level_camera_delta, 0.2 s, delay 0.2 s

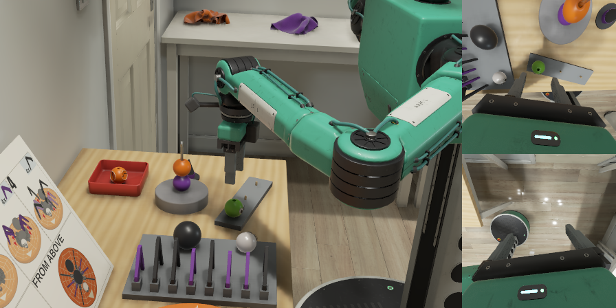R 38 339 1824, 0 100 0, -14 0 99, 110. L 29 575 1113, 0 100 0, 28 0 96, 54. Base. Camera 1493, 2 43 90, 100 -4 0

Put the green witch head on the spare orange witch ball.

R500500500500500500500 L501543498500500500500 B500500500
